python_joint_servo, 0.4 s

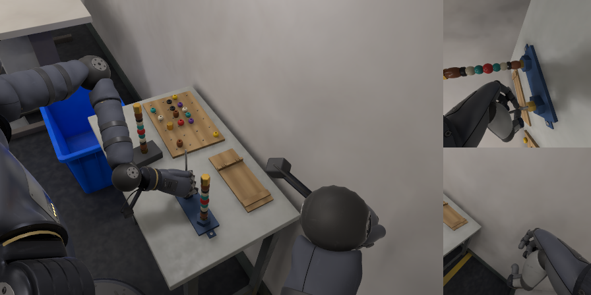R joints 132 82 -106 113 -94 79 -148, 478 -391 385, 0 0 -100, 100 0 0, 21, tips 16 22 106, 17 73 107, 6 44 74, -10 40 66, -22 39 59. L joints 75 23 -121 118 -2 -79 46, 479 42 67, 67 39 -63, -48 88 3, 0, tips 18 -37 107, 19 -53 108, 7 -45 63, -10 -43 56, -22 -42 51. Torso joints 726. Base. Camera 143 -465 895, 45 50 -74, 78 -62 6
right.servo_j([2.297, 1.431, -1.851, 1.979, -1.639, 1.381, -2.588])
right.gripper.move(0.021)
right.move_thumb(0.016, 0.022, 0.106)
right.move_index(0.017, 0.073, 0.107)
right.move_middle(0.006, 0.044, 0.074)
right.move_ring(-0.010, 0.040, 0.066)
right.move_little(-0.022, 0.039, 0.059)
left.servo_j([1.313, 0.396, -2.106, 2.067, -0.035, -1.386, 0.795])
left.gripper.move(0.000)
left.move_thumb(0.018, -0.037, 0.107)
left.move_index(0.019, -0.053, 0.108)
left.move_middle(0.007, -0.045, 0.063)
left.move_ring(-0.010, -0.043, 0.056)
left.move_little(-0.022, -0.042, 0.051)
torso.move(0.726)
base.move(0.000, 0.000, 0.000)

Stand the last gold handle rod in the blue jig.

right.move_thumb(0.016, 0.023, 0.106)
right.move_middle(0.006, 0.044, 0.073)
right.move_ring(-0.010, 0.040, 0.065)
right.move_little(-0.021, 0.039, 0.059)
left.servo_j([1.297, 0.393, -2.112, 2.049, -0.051, -1.377, 0.801])
left.move_thumb(0.019, -0.045, 0.102)
left.move_index(0.020, -0.048, 0.105)
